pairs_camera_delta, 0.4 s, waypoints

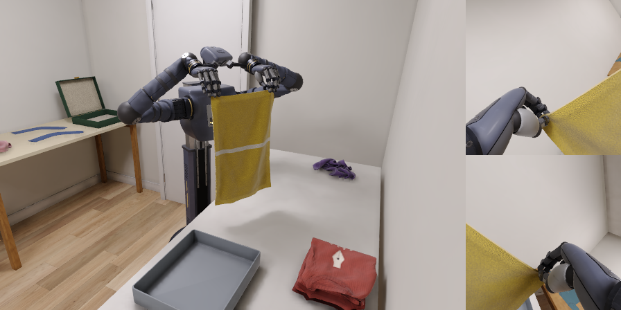R -62 -218 1087, 28 95 -16, 43 -27 -86, 0, tips 14 47 121, 20 58 126, 4 59 126, -13 52 122, -28 54 110. L 146 -259 1203, 28 95 -16, -43 27 86, 0, tips 16 -46 122, 21 -57 126, 4 -56 125, -13 -50 122, -28 -52 109. Base. Camera 742, 2 -93 -36

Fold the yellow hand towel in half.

R: position x=+3 y=-1 z=+1 rotation rx=-0.1 ry=+0.0 rz=+0.1 thumb thumb_x=+4 thumb_y=+20 thumb_z=-10 index index_x=-1 index_y=-18 index_z=-7 middle middle_x=+1 middle_y=-10 middle_z=-5 ring ring_x=+0 ring_y=+0 ring_z=+0 little little_x=+0 little_y=+0 little_z=+0 | L: position x=+3 y=+0 z=+1 rotation rx=-0.1 ry=+0.0 rz=+0.1 thumb thumb_x=+3 thumb_y=-21 thumb_z=-11 index index_x=-2 index_y=+19 index_z=-8 middle middle_x=+1 middle_y=+8 middle_z=-4 ring ring_x=+0 ring_y=+0 ring_z=+0 little little_x=+0 little_y=+1 little_z=+0 | base forward=+0 left=+0 turn_left=-1.7
